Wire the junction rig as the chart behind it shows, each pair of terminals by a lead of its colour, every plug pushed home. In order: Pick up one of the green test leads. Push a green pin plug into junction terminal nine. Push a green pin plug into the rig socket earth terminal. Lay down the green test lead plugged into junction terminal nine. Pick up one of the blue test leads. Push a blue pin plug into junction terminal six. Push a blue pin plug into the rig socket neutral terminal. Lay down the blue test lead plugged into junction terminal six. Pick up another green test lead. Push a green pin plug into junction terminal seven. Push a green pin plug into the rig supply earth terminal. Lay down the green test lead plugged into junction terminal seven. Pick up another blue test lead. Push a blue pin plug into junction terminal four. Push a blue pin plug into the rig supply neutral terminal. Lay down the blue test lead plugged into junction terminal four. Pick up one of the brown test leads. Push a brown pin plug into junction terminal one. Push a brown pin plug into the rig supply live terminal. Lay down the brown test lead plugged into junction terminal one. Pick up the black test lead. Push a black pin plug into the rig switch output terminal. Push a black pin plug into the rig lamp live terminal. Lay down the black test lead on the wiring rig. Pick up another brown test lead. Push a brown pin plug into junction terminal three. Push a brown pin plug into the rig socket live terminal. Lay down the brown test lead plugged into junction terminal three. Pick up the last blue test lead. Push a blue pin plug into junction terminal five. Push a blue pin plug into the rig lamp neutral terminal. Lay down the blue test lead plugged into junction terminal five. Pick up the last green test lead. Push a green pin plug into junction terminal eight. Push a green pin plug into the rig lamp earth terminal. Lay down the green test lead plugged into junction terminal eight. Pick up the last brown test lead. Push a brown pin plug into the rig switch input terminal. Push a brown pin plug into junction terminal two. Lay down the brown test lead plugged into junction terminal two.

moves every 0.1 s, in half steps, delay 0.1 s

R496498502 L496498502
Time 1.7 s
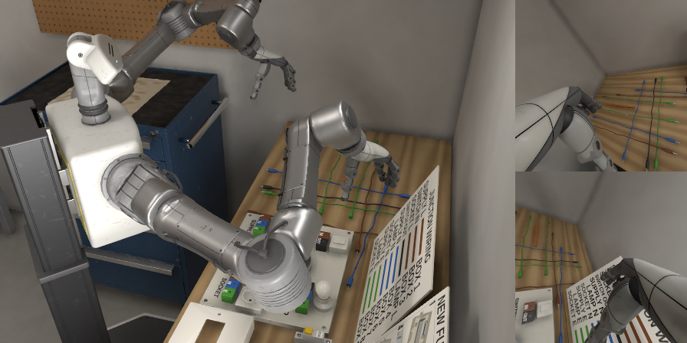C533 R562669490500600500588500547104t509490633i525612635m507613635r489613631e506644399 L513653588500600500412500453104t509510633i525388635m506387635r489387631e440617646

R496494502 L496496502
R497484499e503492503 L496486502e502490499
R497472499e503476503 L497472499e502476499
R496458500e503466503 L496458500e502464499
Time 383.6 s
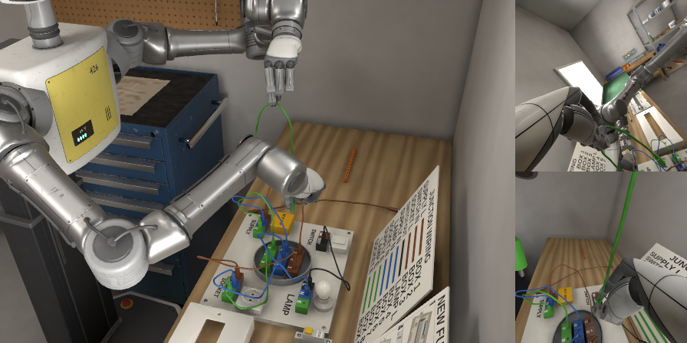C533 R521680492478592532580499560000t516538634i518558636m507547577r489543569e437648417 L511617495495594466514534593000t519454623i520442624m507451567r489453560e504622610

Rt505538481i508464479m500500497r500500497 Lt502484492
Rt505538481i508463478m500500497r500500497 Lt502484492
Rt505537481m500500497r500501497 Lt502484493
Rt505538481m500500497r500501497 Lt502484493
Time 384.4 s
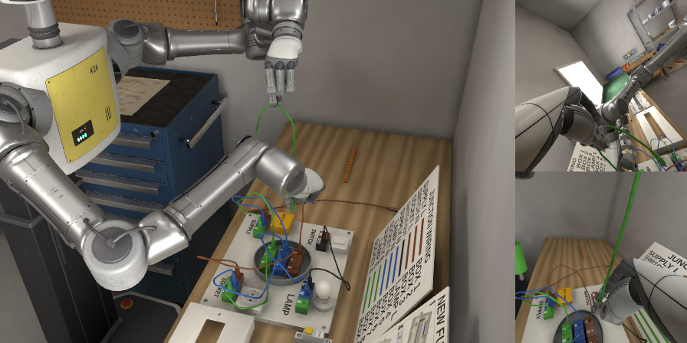C533 R520680493479592533583499556000t517538634i518559636m507547570r489545561e436649416 L511618496495594466514534593000t519454623i520442624m507451567r489453560e504623611

R475508507498532501500t505537481m500501498r500502499 L508526518t502484493
R471508508497536499500t504537481m500501499 L509528520t502484493
R472508510499536498500t504537481 L510530519t502484492
R473508509499536498500t504537481 L510530519t502484492
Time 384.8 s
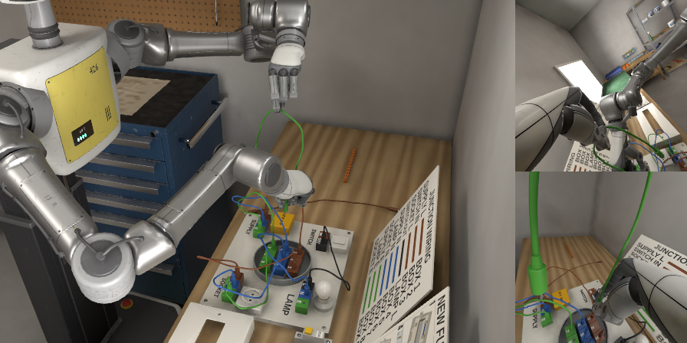C533 R516682494488593536594499534000t517538634i518559636m507548568r489547560e430655413 L513624500495594466514535593000t519454623i520442624m507451567r489453560e502627615

R475510508500536500500t504537481 L511532521t502484493
R475512508500534500500t504537481 L511534521t502484493
R475514508500534500500t504537481 L510536519t502484493
R476514510497536499500t504537481 L512536519t502484492
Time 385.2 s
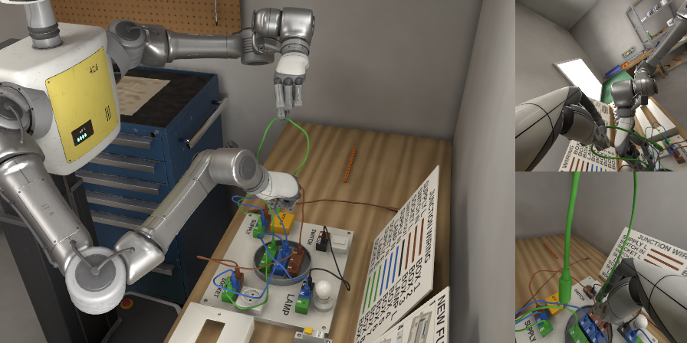C533 R511684496498593538600499509000t517538634i518559636m507548568r489547560e425663415 L516632504495594466514534593000t519454623i520442624m507451567r489453560e500631619

R476518510497536499500t504537481 L512538519t502484492
R478524509498536501500t504537481 L514546518t502484492
R481532506498536501500t504537481 L516554517t502484493
R484544504498536501500t504537481 L519564514t502484493
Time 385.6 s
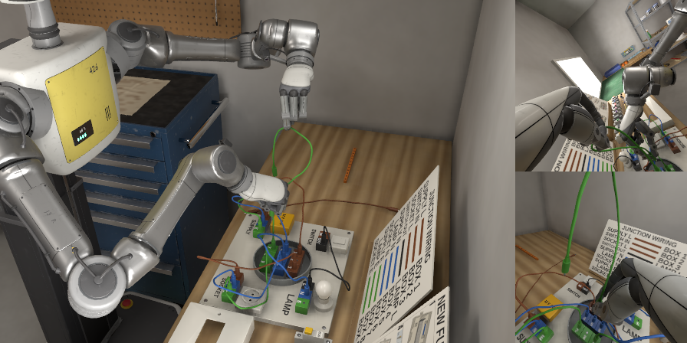C533 R508689498508593536598499482000t517538634i518559636m507548568r489547560e422673422 L520642508495594466514535593000t519454623i520442624m507451567r489453560e497637623

R489558505499534498500t504537482e482548538 L517574510502500499500t502484493
R493570503499534498500t504537482e478548540 L511578506t502484492
R494574501497534499500t504537481e478548544 L503576501t502484492
R494570501498532501500t504537481e480544545 L496570500t502484493
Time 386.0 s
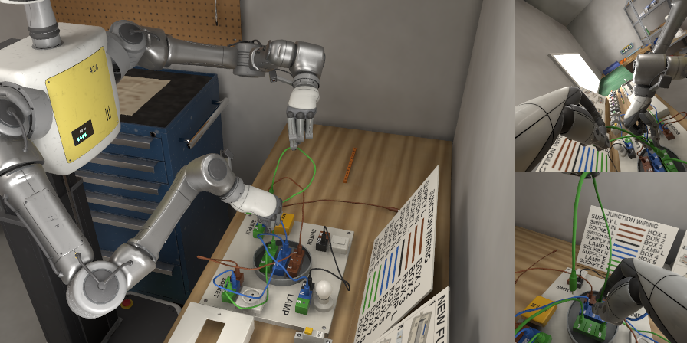C533 R507703498517593532591498459000t517538634i518559636m507548568r489547560e417683430 L523658510495594466514534593000t519454623i520442624m507451567r489453560e494645624

R496560500498528501500t504537481e482536540 L496560500t502484493
R496544502499520498500t505538481i508462478e489524531 L496542500t502484493
R497526499499514498500t505538481 L497524499t502484492
R497512499t505538481 L497510497t502484492
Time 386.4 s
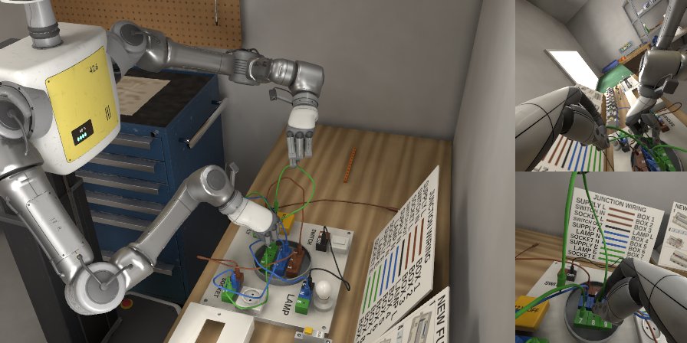C533 R507713498522593529583498445000t517539634i518559636m507548568r489547560e414689436 L523667510495594466514534593000t519454623i520442624m507451567r489453560e492650625

Rt505538481i508461477 Lt502484493
Rt505538481 Lt502484493
Rt505538481 Lt502484493
Rt505538481 Lt502484492
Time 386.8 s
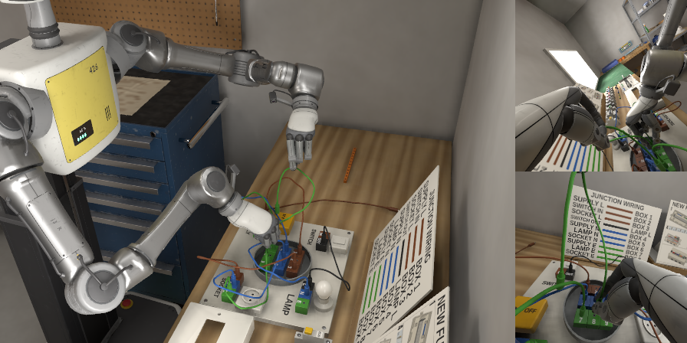C533 R507714498522593529583498444000t517539634i518559636m507548568r489547560e414690437 L523668510495594466514534593000t519454623i520442624m507451567r489453560e492650625

Rt505538481 Lt502484492
R497502499t505538481 Lt502484492
R497510497t505538481 Lt502484493
R497518497498500501500t505538481 Lt502484493
R497520499t505538481 Lt502484493
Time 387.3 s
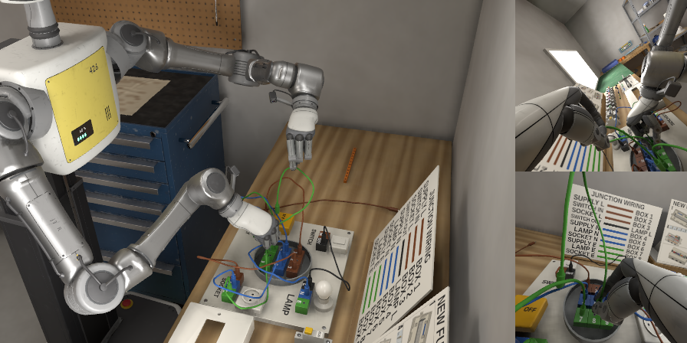C533 R507716498522593528583497444000t517539634i518559636m507548568r489547560e413690437 L523668510495594466514534593000t519454623i520442624m507451567r489453560e492650625

R499518498t505538481 Lt502484492
R499516498t505538481 Lt502484492
R497514499t505538481 Lt502484493
R498512501t505538481 Lt502484493
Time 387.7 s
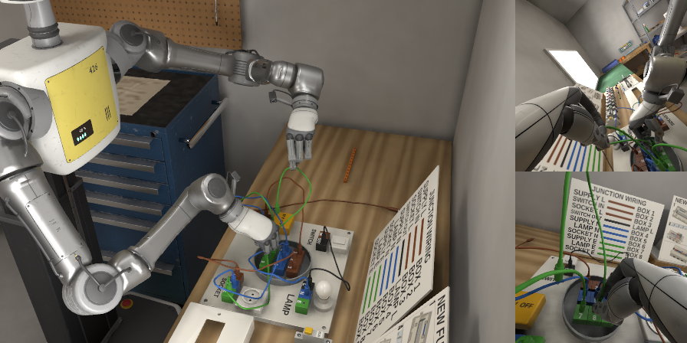C533 R507719498522594528583497444000t517539634i518559636m507548568r489547560e412691437 L523668510495594467514534593000t519454623i520442624m507451567r489453560e492650625

R498510501t505538481 Lt502484493
Rt505538481 Lt502484492
Rt505538481 Lt502484492
Rt505538481 Lt502484493
Rt505538481 Lt502484493
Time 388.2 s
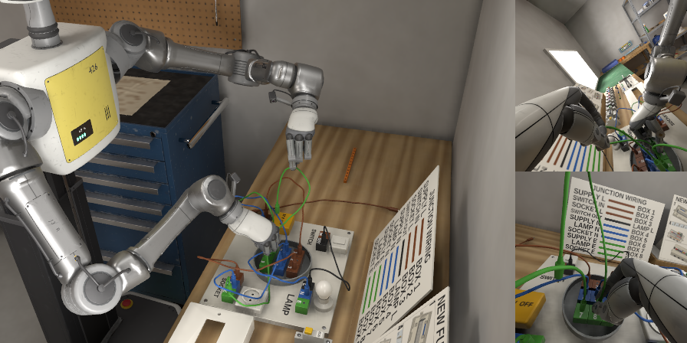C533 R507720498522594528583497444000t517539634i518559636m507548568r489547560e412691438 L523668510495594466514534593000t519454623i520442624m507451567r489453560e492650625

Rt505538481 Lt502484493
R496508500t505538481 Lt502484492
Rt505538481 Lt502484492
Rt505538481 Lt502484493
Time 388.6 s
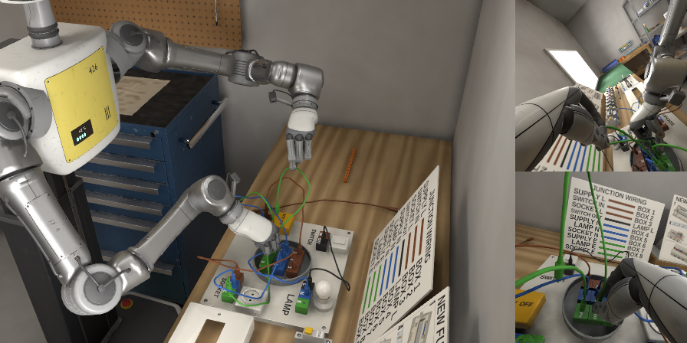C533 R507720498522593528583497444000t517539634i518559636m507548568r489547560e412691437 L523668510495594466514534593000t519454623i520442624m507451567r489453560e492650625

R498508501t505538481 Lt502484493
Rt505538481 Lt502484493
Rt505538481 Lt502484492
Rt505539480i508459476 Lt502484492
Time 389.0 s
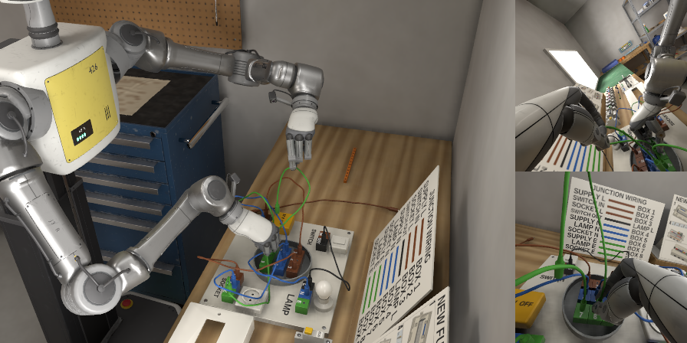C533 R507720498522593528583497444000t517539634i518559636m507548568r489547560e412691438 L523668510495594466514534593000t519454623i520442624m507451567r489453560e492650625

R496510500t506541479i509458474 Lt502484493
R496514500t505541478 Lt502484493
R496520500t505540478i509456473 Lt502484493
R494522501t505540478 Lt502484492
